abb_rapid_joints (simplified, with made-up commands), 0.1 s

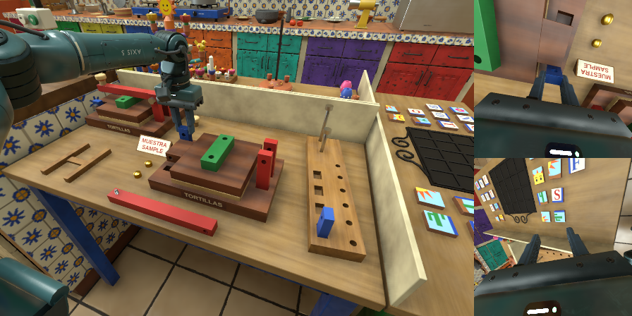R joints 116 68 -89 122 -96 92 139, 447 -299 230, 51 -9 -85, -86 -8 -51, 52. L joints 112 41 -121 63 -68 83 16, 576 352 108, 2 0 -100, 1 100 0, 29. Torso joints 244. Base. Head 20 38. Camera 111 29 425, 74 27 -61, 34 -94 0
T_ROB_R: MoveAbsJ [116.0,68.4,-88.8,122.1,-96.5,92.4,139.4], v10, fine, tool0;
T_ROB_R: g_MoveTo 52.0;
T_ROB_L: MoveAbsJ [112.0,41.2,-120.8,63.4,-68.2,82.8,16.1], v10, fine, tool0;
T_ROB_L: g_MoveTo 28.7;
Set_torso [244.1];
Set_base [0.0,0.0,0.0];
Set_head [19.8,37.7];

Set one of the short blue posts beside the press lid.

T_ROB_L: MoveAbsJ [111.5,41.6,-120.9,63.9,-68.4,82.2,16.2], v30, fine, tool0;
T_ROB_L: g_MoveTo 0.4;
Set_base [0.1,0.2,0.0];
Set_head [19.7,37.8];
